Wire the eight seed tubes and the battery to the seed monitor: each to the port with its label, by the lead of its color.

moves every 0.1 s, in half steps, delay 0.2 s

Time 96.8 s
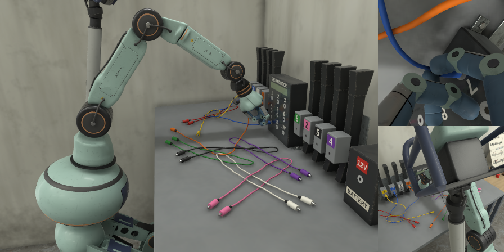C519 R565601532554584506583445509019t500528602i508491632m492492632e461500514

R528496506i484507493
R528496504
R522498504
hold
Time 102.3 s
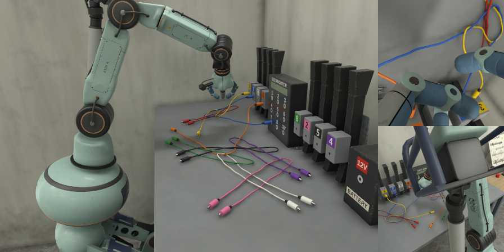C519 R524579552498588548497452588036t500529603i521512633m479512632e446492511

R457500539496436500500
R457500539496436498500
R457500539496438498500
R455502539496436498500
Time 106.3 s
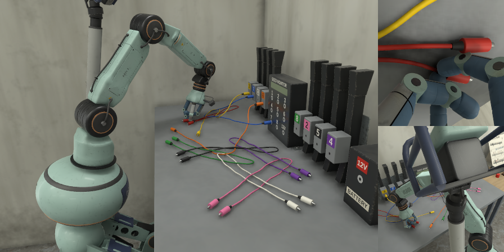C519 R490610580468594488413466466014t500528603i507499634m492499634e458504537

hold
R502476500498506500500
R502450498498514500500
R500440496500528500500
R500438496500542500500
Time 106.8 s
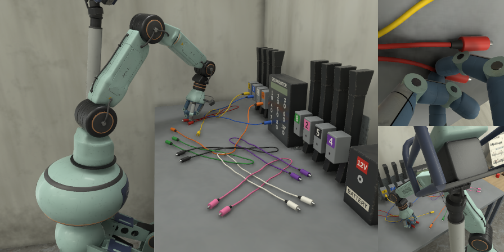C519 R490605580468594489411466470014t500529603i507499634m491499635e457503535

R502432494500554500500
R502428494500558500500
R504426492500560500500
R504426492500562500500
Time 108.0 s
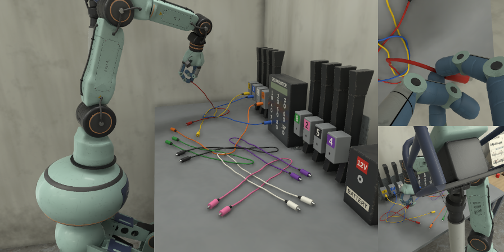C519 R493560577480594528444465575014t500529603i507498634m491499635e432487512

R527450458500560500500
R531464446500560500500
R535482441500562500500
R537494437500562500500
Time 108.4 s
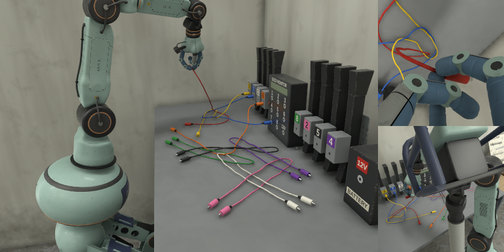C519 R497547570494594534484465592014t500528603i507498634m491499635e424485507

R539504437498562500500
R539508437498562500500
R537508437500562498500
R537508437500562498500
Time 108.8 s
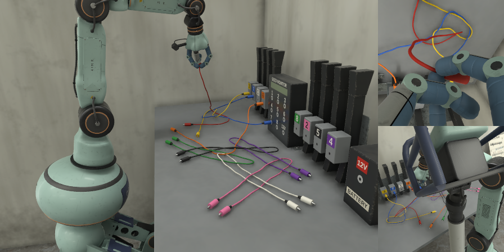C519 R506546556509594533528466590014t500529603i507498635m491499635e419484505

R537508439498560500500
R539508441498560500500
R539512439498562500500
R537514439498562498500
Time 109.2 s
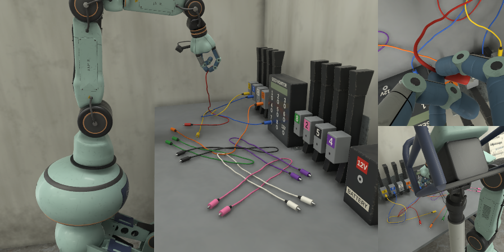C519 R515548542523594525565466568014t500529603i507498635m491499635e417484506

R537518441498562498500
R537524441500562500500
R537532445500562500500
R535536447498562498500
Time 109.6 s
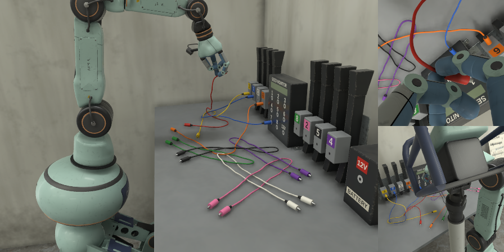C519 R524552529532594512589466531014t500529603i507498635m491499635e420484507

R533542451498562498500
R531546452500562500500
R531550454500562500500
R531552456498562498500
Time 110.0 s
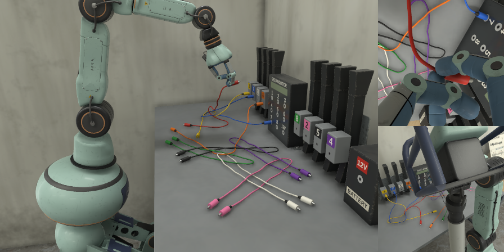C519 R532560517534594496593466487014t500529603i507498635m491499635e427485508

R529550460498560498500
R527548462500556498500
R525544462500550500500
R523544462500540500500
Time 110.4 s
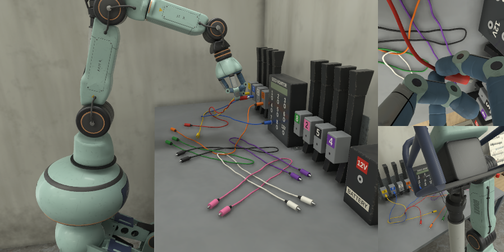C519 R538571507528594481578466448014t500528603i507498635m491499635e439489509

R529554456500524498500
R535564447
R533562447
R529554454
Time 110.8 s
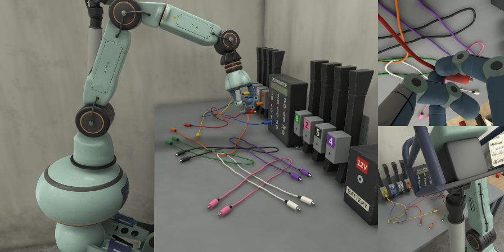C519 R544583498523594475563466430014t500529603i507498635m491499635e450494509

R523542464
R518534472500498500500
R512522490500486502500
R510512510502472502500
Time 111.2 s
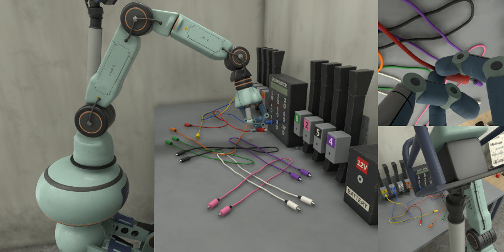C519 R550594489523594475563466430014t500529603i507498635m491499635e458498506

R508508518502466502500
R508508518502466504500
R508510518504466504500
R510508518504466504500
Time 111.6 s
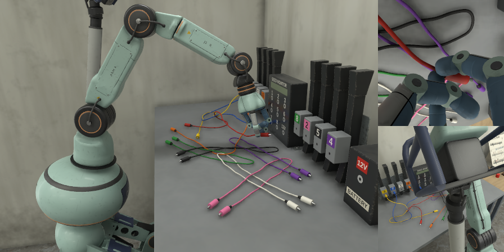C519 R552597490526595481576468444014t500529603i507498635m491499635e459499506

R510508518502466504500
R510508518502466504500
R510508518502466506500
R510508516502466506500
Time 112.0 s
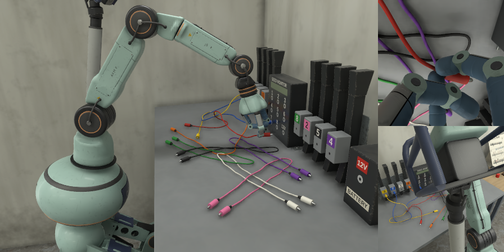C519 R554599495526596490589472465014t500529603i507498635m491499635e461500506

R512508516502466504500
R514508516502466504500
R514508516502466506500
R514508514500468506500
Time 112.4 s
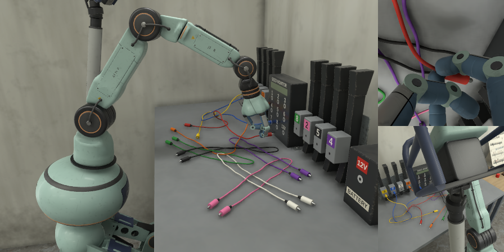C519 R557600499524597497596475489014t500528603i507498635m491499635e464502505

R508504508500480502500
R502502504
hold
hold
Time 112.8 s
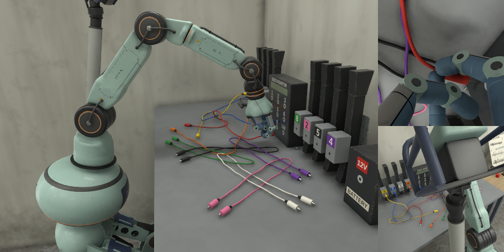C519 R559602501522598502597478507014t500529603i507498635m491499635e467504505

R512502502500494502500
R520504506500490502500
R516506506500492502500
R504502502
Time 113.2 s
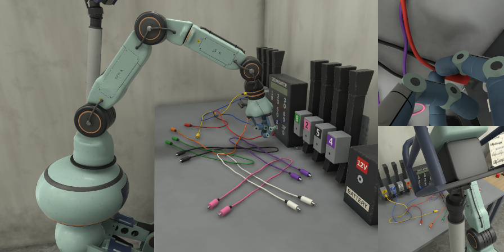C519 R560602502521598503597479510014t500529603i507498635m491499635e469506505

hold
hold
R508496498498504500500
R514492496498506502500
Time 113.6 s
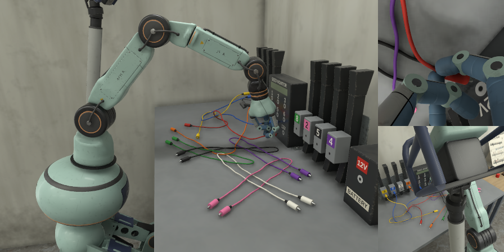C519 R561602502520598503597480512014t500529603i507498635m491499635e469506505

R514494498498504502500
R512498500
R512498502
R512500500
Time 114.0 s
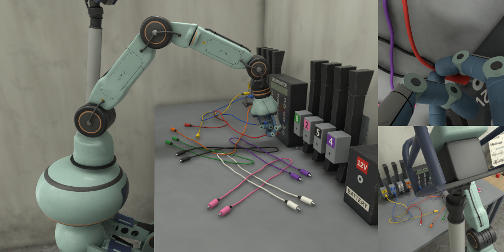C519 R564601502519598501598481509014t500529603i507498635m491499635e472508505

R512500500
R510500500
hold
R504500500
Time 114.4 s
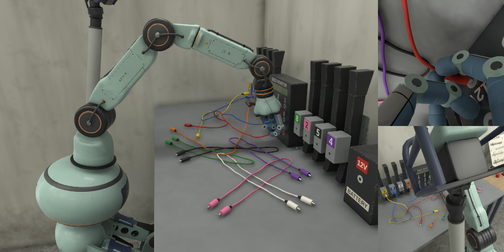C519 R566601502519598501598481509014t500528603i507497634m491498634e473510505

hold
hold
R506498502502500484500
R508498504505500468500
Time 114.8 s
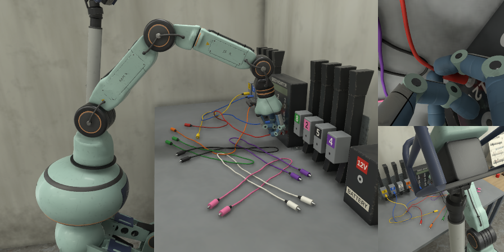C519 R567601502519598501598481509015t500529603i507496634m491497634e473510505

R510498504505498462500
R514498502505498460500
R516498502505500460500
R516496502505500462500
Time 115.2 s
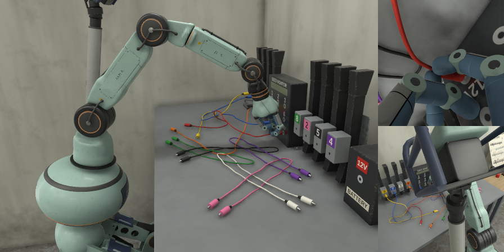C519 R568601503540592504591460509016t500529603i507494633m491494633e466503505

R520496500502500474500
R524496500i484506493m516506494
R528494502i483506492m516507493
R524496502
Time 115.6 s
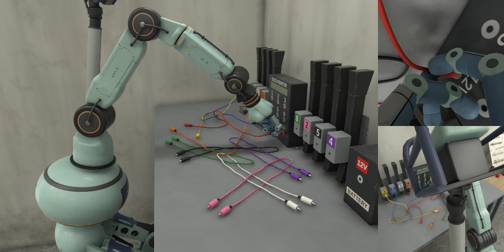C519 R570601503558581506581442507020t500529603i507490631m491490631e463501505

R522498502m517508494
R520498502
hold
hold
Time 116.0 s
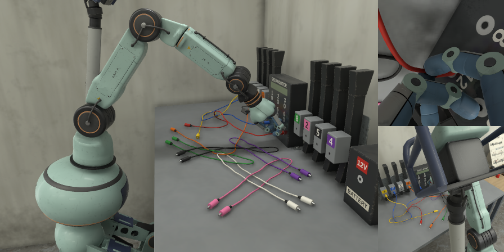C519 R572600503558581507581442507023t500529603i506487629m491488629e464502505

R508500500
R496500500
R484502498
R478502498
R484500500
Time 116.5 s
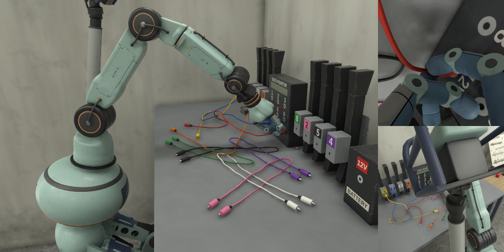C519 R570600503559581506580441507017t500529603i507493633m491493633e462500505

hold
hold
hold
Rt500476523i504509497m498509497
Rt500448530i516517496m487516496
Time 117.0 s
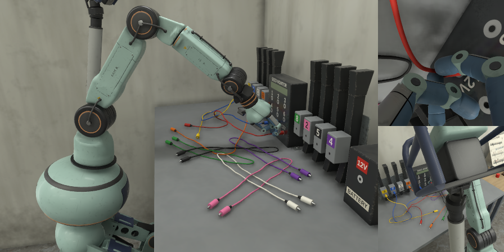C519 R568601503559581506580441507015t500529603i507498635m491498635e461500505

Rt500455524i519517495m485517495
R498496500t500471511i514512498m487513497
R498488500t500481505i504502501m496503500
R498476500t500484504i498498502m501498502
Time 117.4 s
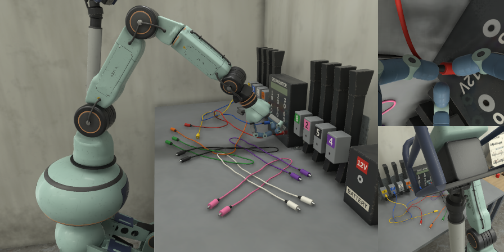C519 R568600503559581506580441507031t500484631i523514630m478515630e460499505

R496466500t500487501
R492462500t500496499m502497501
R494468498t500505499
R496478498t500508499
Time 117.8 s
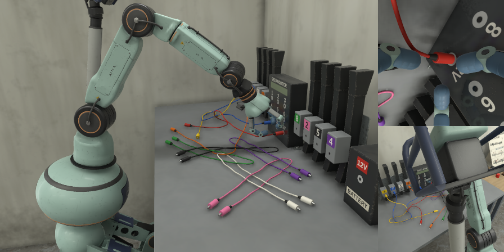C519 R567593503559581506580441507039t500468633i522512632m479513632e457497505

hold
hold
R500500500
Rt500501500
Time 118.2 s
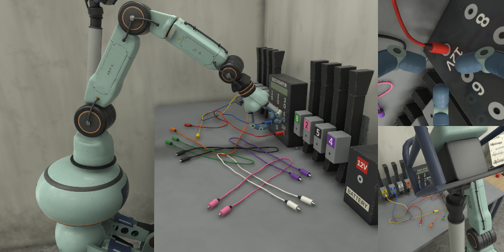C519 R566591502559581506580441507033t500475633i521512632m479512632e455496505

Rt500506503
Rt500520504
Rt500525496
Rt500531483
Rt500530474
Rt500526473
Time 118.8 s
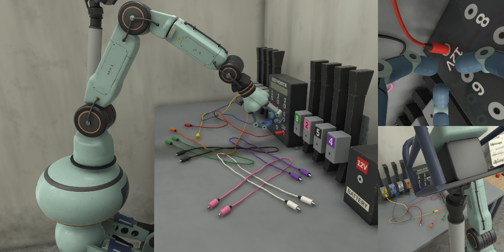C519 R566590502559581506580441507018t500497633i521512632m479512632e455496505

hold
hold
hold
hold
